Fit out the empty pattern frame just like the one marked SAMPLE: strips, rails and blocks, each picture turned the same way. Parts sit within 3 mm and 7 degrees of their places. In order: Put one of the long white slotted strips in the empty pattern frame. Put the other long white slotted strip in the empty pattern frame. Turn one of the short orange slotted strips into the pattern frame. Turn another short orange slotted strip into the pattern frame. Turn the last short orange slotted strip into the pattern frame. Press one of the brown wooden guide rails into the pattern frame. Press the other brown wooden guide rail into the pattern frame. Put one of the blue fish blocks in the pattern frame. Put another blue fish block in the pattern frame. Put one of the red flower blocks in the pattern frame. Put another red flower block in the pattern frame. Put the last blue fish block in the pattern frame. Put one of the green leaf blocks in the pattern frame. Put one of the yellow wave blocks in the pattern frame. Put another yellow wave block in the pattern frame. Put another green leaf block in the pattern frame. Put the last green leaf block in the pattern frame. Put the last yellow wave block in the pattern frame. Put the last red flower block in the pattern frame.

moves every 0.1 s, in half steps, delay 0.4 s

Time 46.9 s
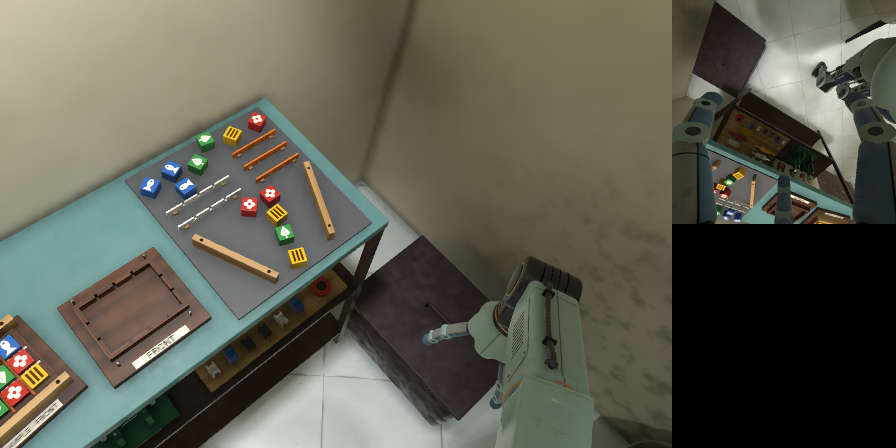C559 R585726323499600500429499429142t500418647i571541647m429541647e552626253

hold
B501499500
B504496499
B507492499
B511488498
B515484497
B518480497
B522476496
B525473496
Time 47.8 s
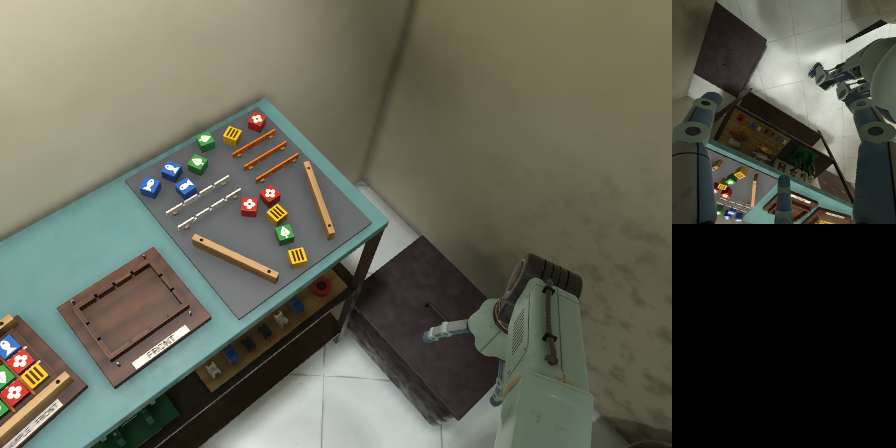C559 R585725326499600500429499430142t500418647i571541647m429541647e552626257

B526471495
B529468495
B531466494
B533464494
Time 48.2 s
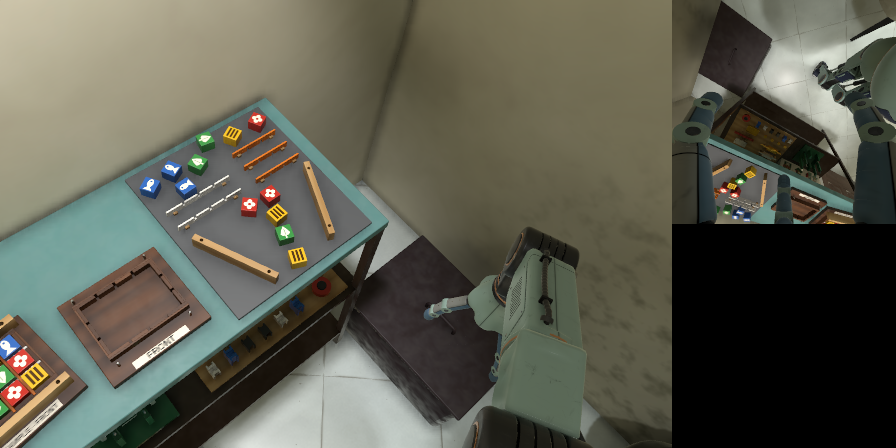C559 R587725338499600500428499430142t500418647i571541647m429541647e553626270

B533464494
B535462494
B534462494
B534462494
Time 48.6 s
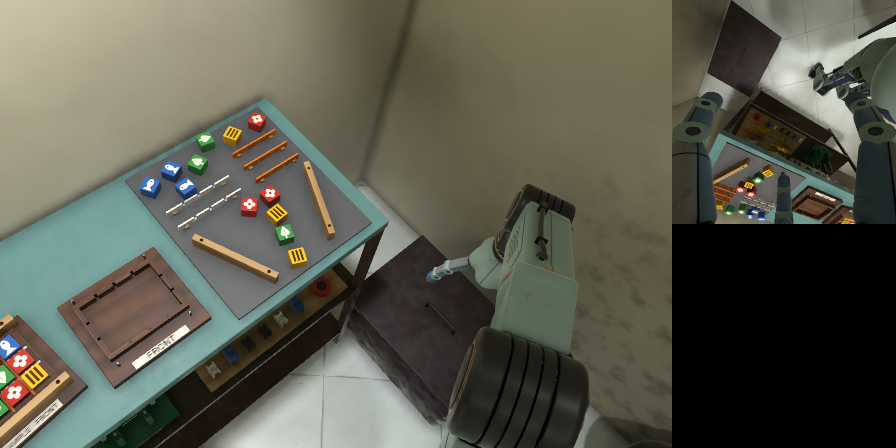C559 R590726360499600500427499432142t500418647i571541647m429541647e555626290

B534463494
B534463494
B533465494
B531466494
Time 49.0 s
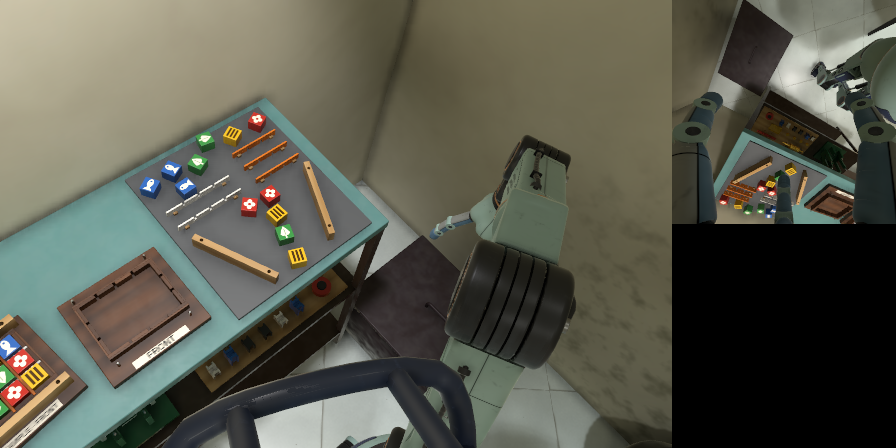C559 R593726379499600500426499433142t500418647i571541647m429541647e557626312

B529468495
B527470495
B525473495
B521477496
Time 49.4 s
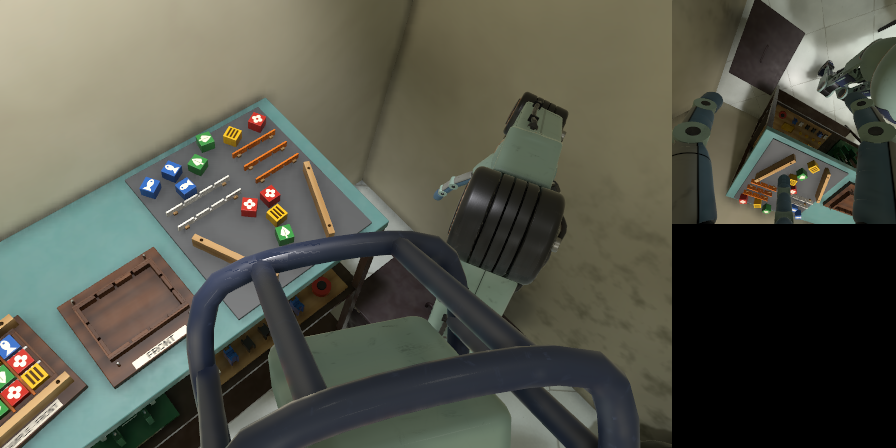C559 R597726400499600500425499434142t500418647i571541647m429541647e559626333

B518480497
B515483497
B512487498
B508491499
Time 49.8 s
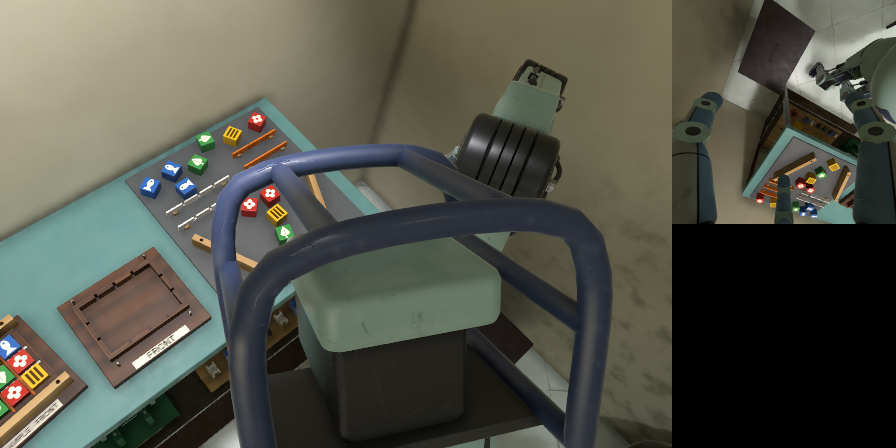C559 R600726416499600499424499435142t500418647i571541647m429541647e562626349

B505495499
hold
hold
hold
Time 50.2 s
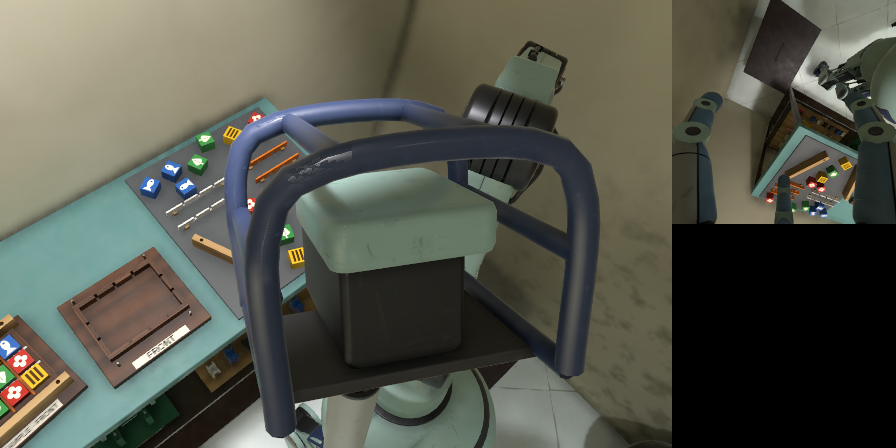C559 R602726425499600499423499436142t500418647i571541647m429541647e563626357

hold
hold
R480506500500506500500t500511500i491495500m509495500
R456512499500514500500t500512500i490494500m510494500
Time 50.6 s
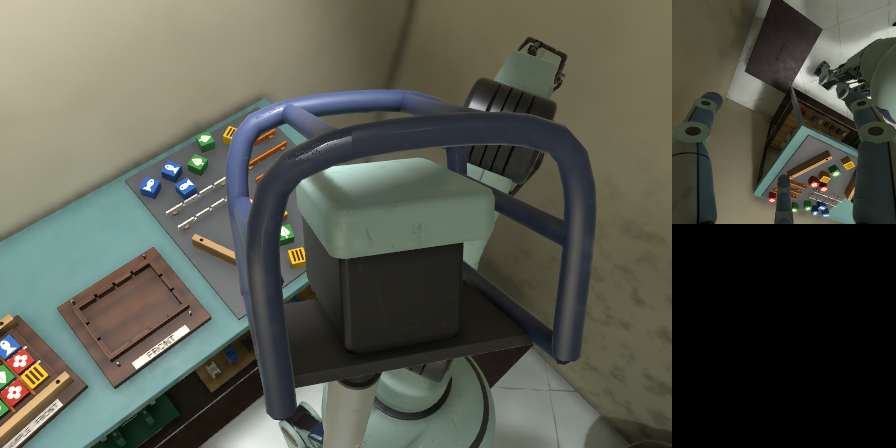C559 R602725425499600500423499436142t500418647i571541647m429541647e563626358

R427518497500524500500t500510499i491495499m509495499
R407524497500530500500t500507499i491495499m509495499
R392528496500534500500t500506500i490495500m510495500
R387528497500536503500t500506500i489494500m511494500
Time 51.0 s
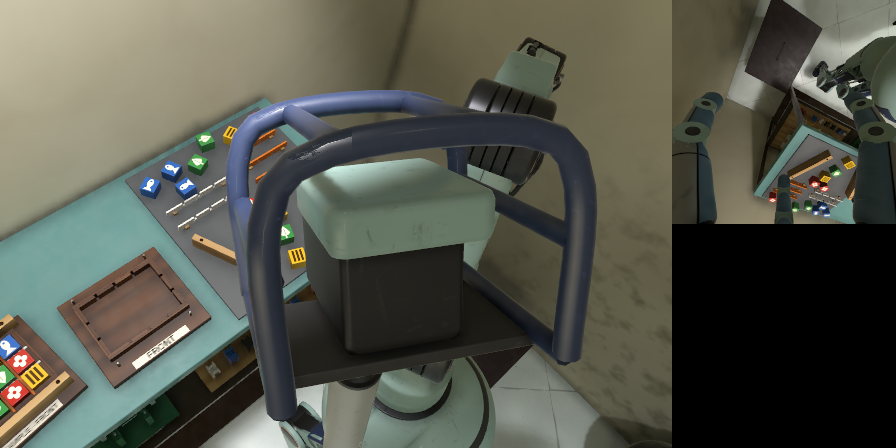C559 R598727425500600500420499440130t500427647i563536647m437536647e561626357

R387528497500536503500t500506500i489494500m511494500
R384530497500536503500t500507500i490494500m510494500
R384530497500536503500t500508500i490494500m510494500
R385530496500538503500t500508500i490494500m510494500
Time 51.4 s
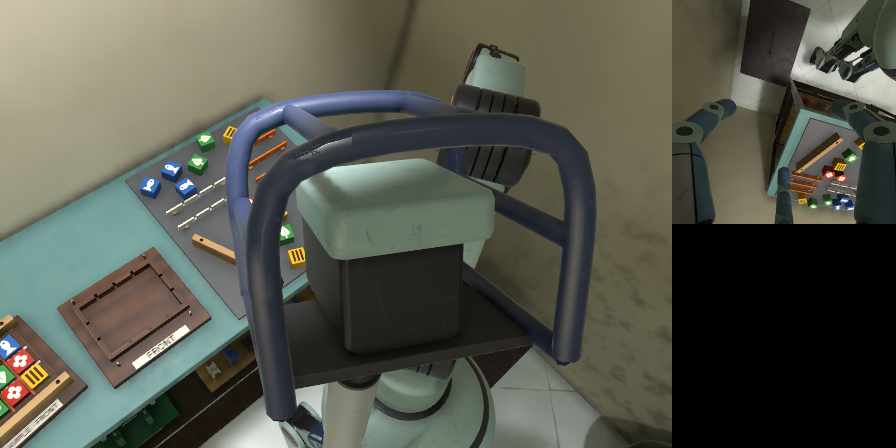C559 R578732425500600499409500459110t500435647i553531647m447531647e555625354

R384530497500538503500t500509500i490494500m510494500
R384530497500536503500t500509500i490494500m510494500
R385530496500536503500t500511500i490494500m510494500
R385530496500538503500t500512500i490494500m510494500
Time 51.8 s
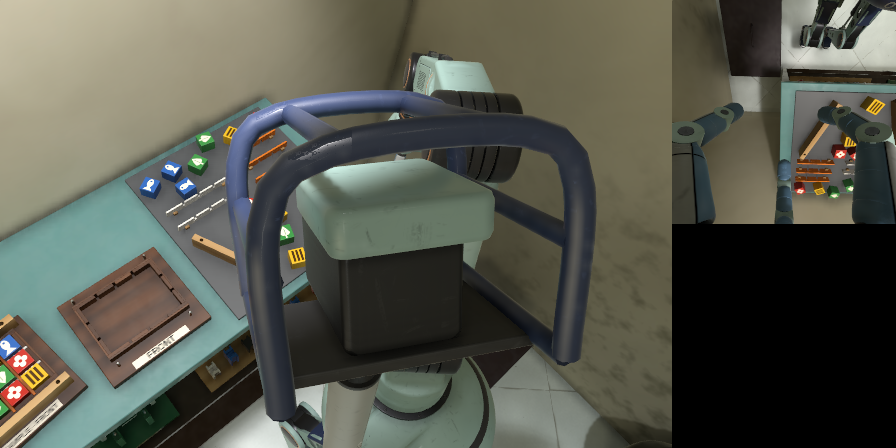C559 R550739425500600500401500489081t500445646i539523647m461523647e551625355

R384532497500538503500t500512500i490494500m510494500
R384530497500536503500t500512500i490494500m510494500
R384530497500536503500t500512500i495497500m505497500
R384530497500538503500t500512500i496498500m504498500
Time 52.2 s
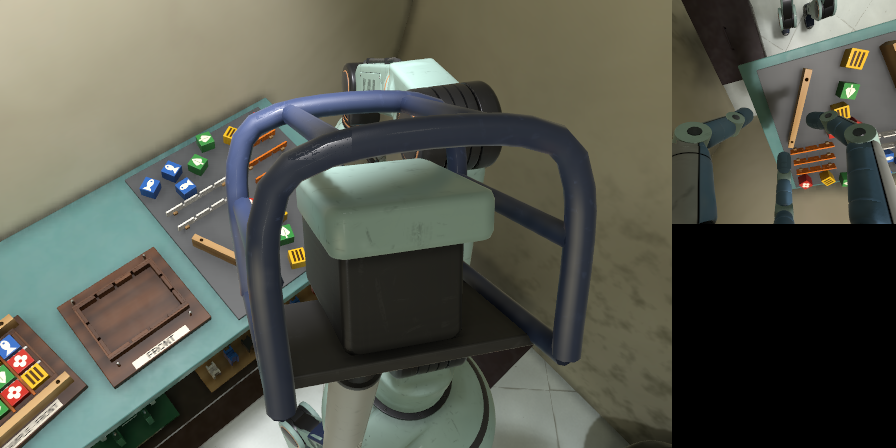C559 R529745424500600500401500513058t500457647i529517647m471517647e544628360

R384530497500538503500t500502500i496498499m504498499
R384530497500536503500t500508497i486492494m514492494
R387532497499536502500t500503499i497498499m503498499
R390534497499536502500t500510497i492495496m508495496
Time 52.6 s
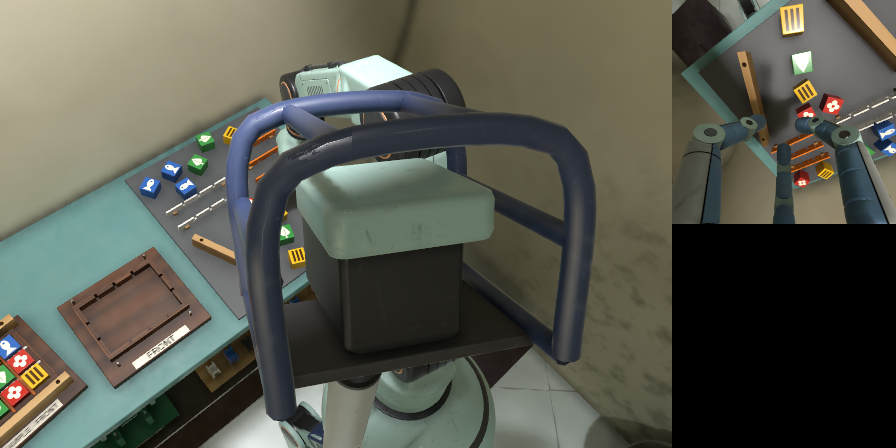C559 R500752424501600500410501544031t500474647i519511647m481511647e533634367

R404542497500530503500t500501502i506504503m493504503
R426550499500524503500t500501500i501500500m499500500
R459552501500514503500t500497502i507504503m493504503
R483546502t500499501
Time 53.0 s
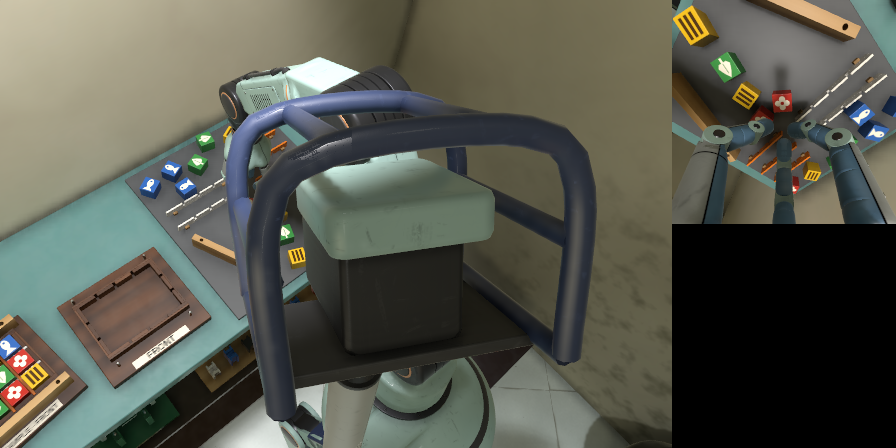C559 R476759424501600500426501567014t500481645i511506644m489506644e520642373

R497528500
hold
R502500501
R502500501
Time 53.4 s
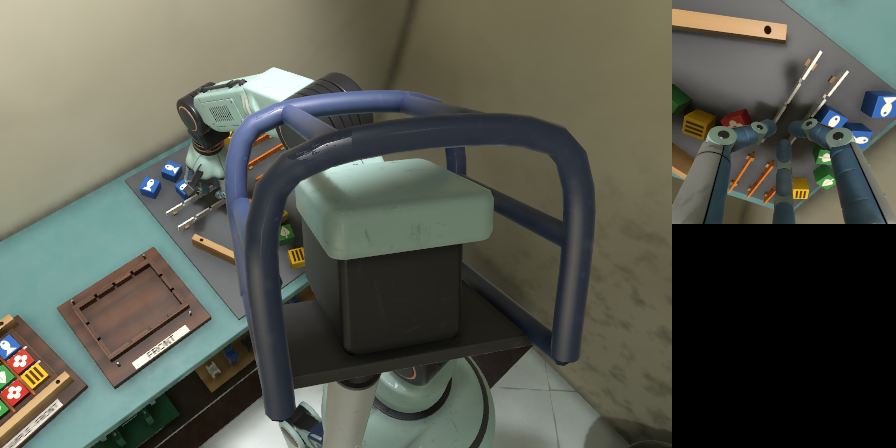C559 R465769424500600500434500575022t500480646i516509646m484509646e512650377

hold
R502506497500502500500
R504510495
R504514495
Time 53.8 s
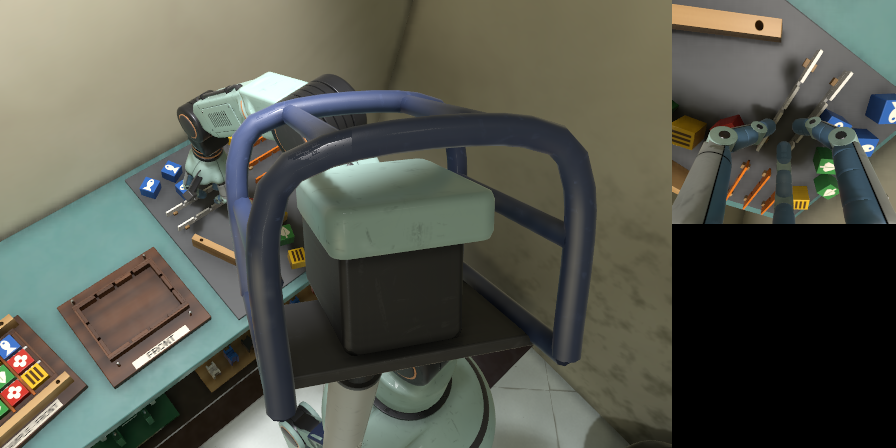C559 R465770424500600500434500575024t500480647i517510647m483510647e511651377

R504514495
R502514497
R501516498
R500522500
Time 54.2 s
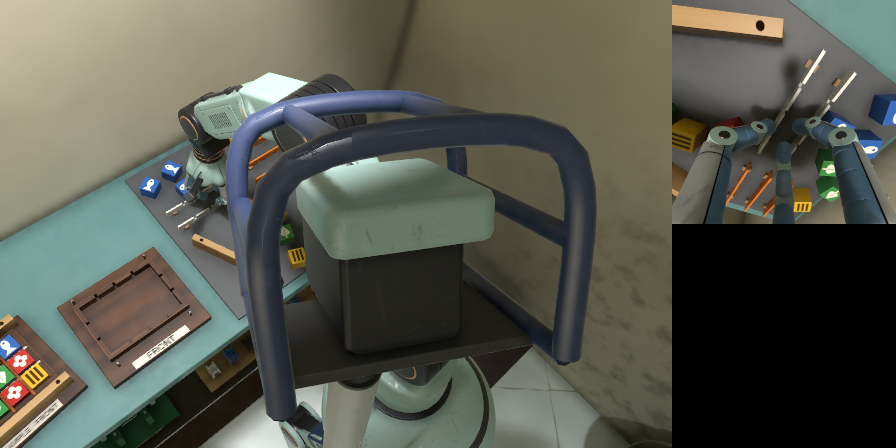C559 R466772423500600500434500575024t500480647i517510647m483510647e511651377

R500526500
R500520500
R500512500
R500506500
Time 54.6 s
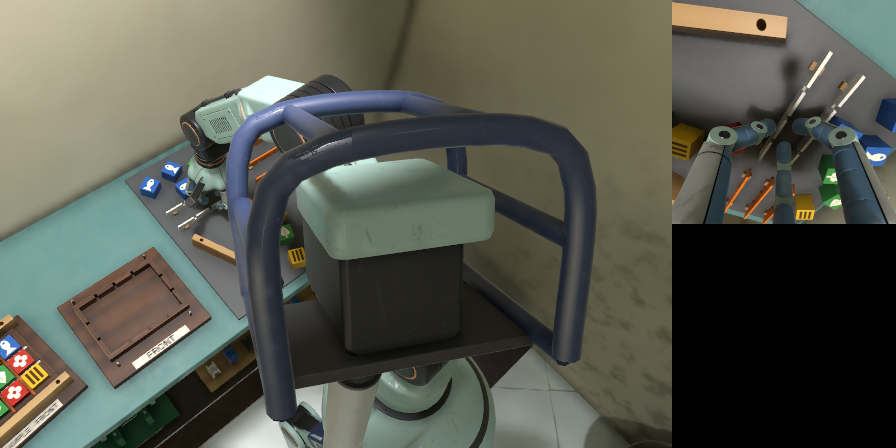C559 R466775422500600500434500575024t500480647i517510647m483510647e510653378

hold
hold
Rt500505500i496498500m504498500
hold
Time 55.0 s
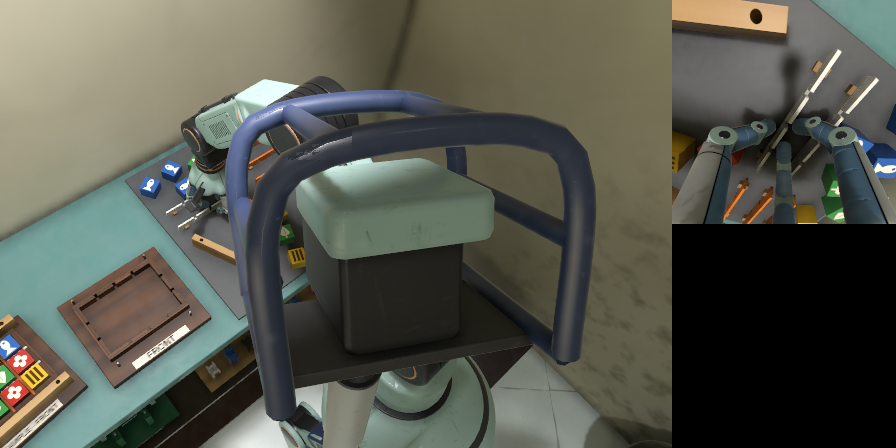C559 R466779422500600500434500575024t500480647i517510647m483510647e509655379

Rt500505500i495498500m504497500
Rt500505500i495497500m505497500
Rt500505500i496497500
Rt500505500i495497500m505497500
Rt500500499i495497500m505497500
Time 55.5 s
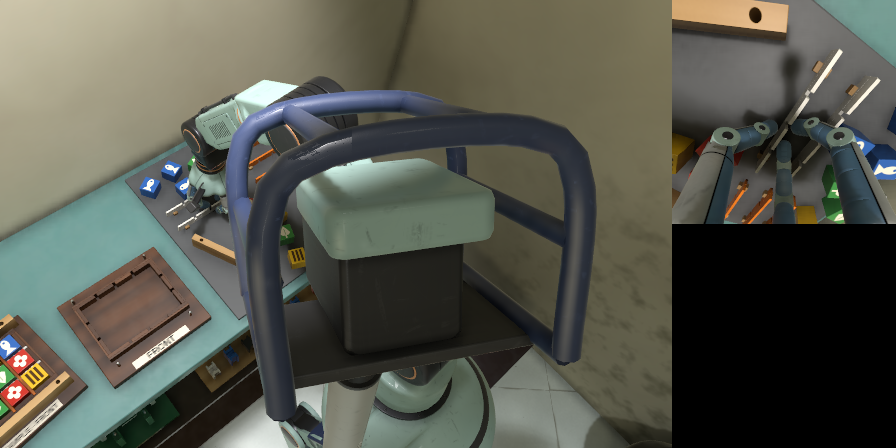C559 R466779422500600500434500575016t500485647i514508647m486508647e509655379

Rt500500499i495497499m500500499
Rt500502499m502499499
Rt500512495i489493493m512493493
Rt500520489i479487483m523486484
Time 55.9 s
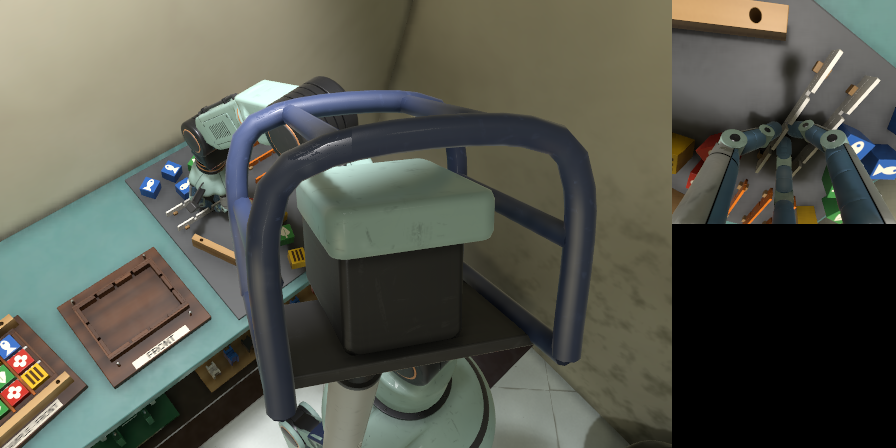C559 R466779422500600500434500575007t500488647i509506648m490506648e509655379

Rt500525484i472482474m528483476
Ri473483476m526483478
R500498500m526484477
R500494500
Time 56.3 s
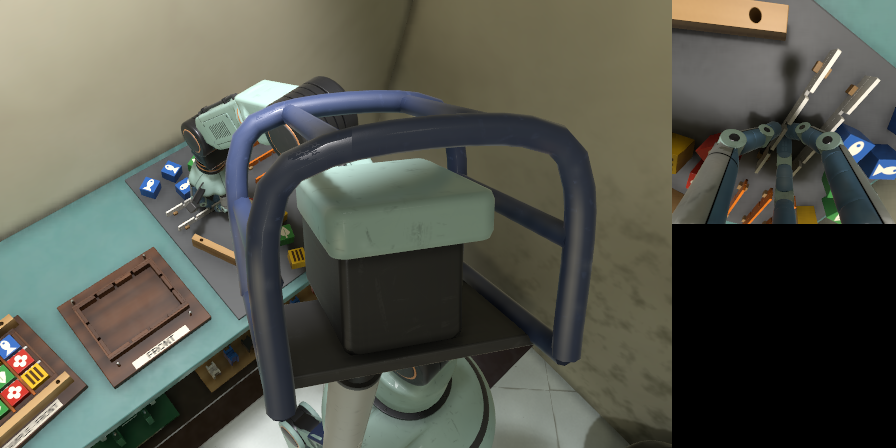C559 R466779422500600500434500575001t500490646i506505646m494505646e509655379

R500480500
R500464497
R494448491
R489440479
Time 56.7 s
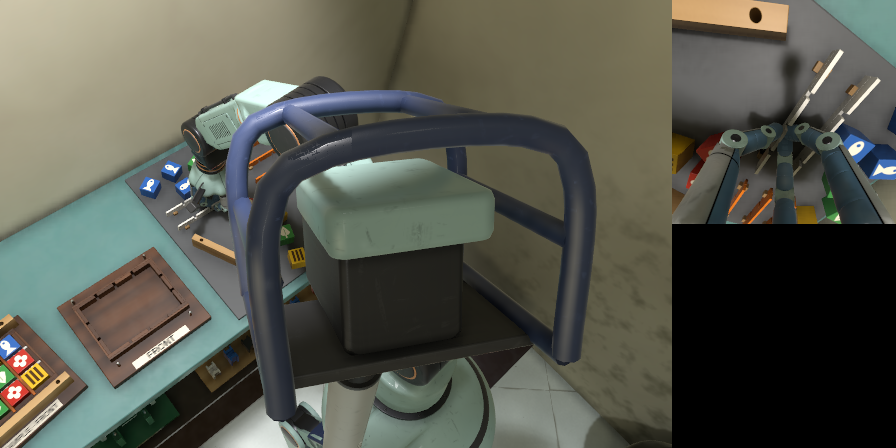C559 R466779422500600500434500575000t500490646i505504646m495504645e509654379

R470454450
R454476422499500502500
R443492409
R440498404497500500500
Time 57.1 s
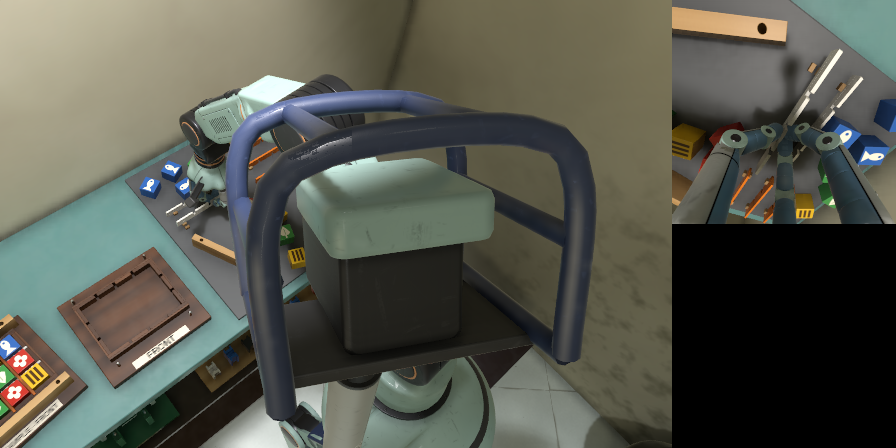C559 R465770421500600500434500575000t500491646i505504646m495504645e512649375

R439500401496500502500
R442500401
R442500401498498503500
R441500402
